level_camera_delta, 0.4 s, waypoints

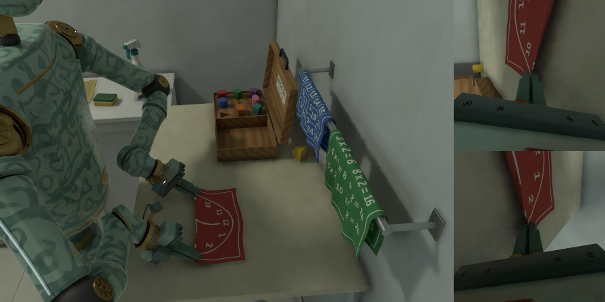R -109 784 603, 76 65 6, 65 -76 5, 3. L -124 784 838, 76 64 5, -64 76 -4, 3. Base. Camera 805, -2 60 80, 100 4 0

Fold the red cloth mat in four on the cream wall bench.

R499500499500500499504 L500500500500500500506 B500500500
